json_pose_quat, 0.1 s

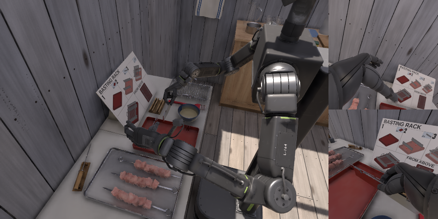R 473 10 135, -12 52 -84, 99 16 -5, 0, tips 14 35 104, 17 48 104, 4 46 101, -8 34 55, -18 33 50. L 470 372 343, 41 -83 -37, -91 -40 -10, 81, tips 13 10 103, 18 -89 104, 3 -90 105, -11 -90 102, -24 -88 86. Base. Camera 260 815 858, 21 -70 -68, -95 -30 1
{"right": {"position": [0.473, 0.010, 0.135], "rotation": [0.227, -0.627, -0.727, -0.165], "gripper": 0.000, "thumb": [0.014, 0.035, 0.104], "index": [0.017, 0.048, 0.104], "middle": [0.004, 0.046, 0.101], "ring": [-0.008, 0.034, 0.055], "little": [-0.018, 0.033, 0.050]}, "left": {"position": [0.470, 0.372, 0.343], "rotation": [0.269, 0.678, -0.477, 0.490], "gripper": 0.081, "thumb": [0.013, 0.010, 0.103], "index": [0.018, -0.089, 0.104], "middle": [0.003, -0.090, 0.105], "ring": [-0.011, -0.090, 0.102], "little": [-0.024, -0.088, 0.086]}, "base": [0.000, 0.000, 0.000]}

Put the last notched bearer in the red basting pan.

{"right": {"position": [0.433, 0.054, 0.141], "rotation": [0.228, -0.621, -0.731, -0.166], "thumb": [0.015, 0.044, 0.100], "index": [0.018, 0.042, 0.102], "middle": [0.004, 0.042, 0.099], "little": [-0.018, 0.033, 0.051]}}
